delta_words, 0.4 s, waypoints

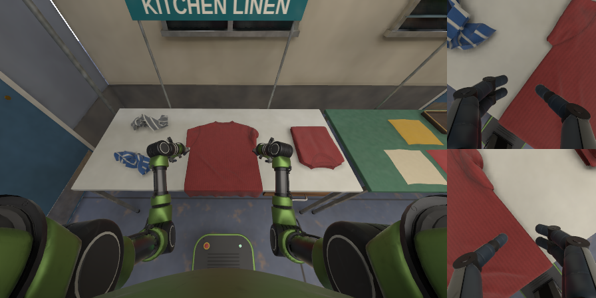R 232 754 469, 17 95 27, 84 0 -54, 45, tips 0 -32 145, 12 31 146, -12 30 146. L -263 753 472, -17 95 28, 85 -1 53, 45, tips 0 31 145, 12 -31 146, -12 -31 146. Base. Head 0 55. Camera 1672, 0 82 57, 100 0 0

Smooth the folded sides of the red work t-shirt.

R right 2 up 3 away 8 tipaway 1 ccw 2 tipright 1t500499500i500500500m500501500 L left 3 up 3 away 8 tipaway 1 cw 2 tipleft 1 close 1t500500500i500499500m500500500 B500500500 E500499
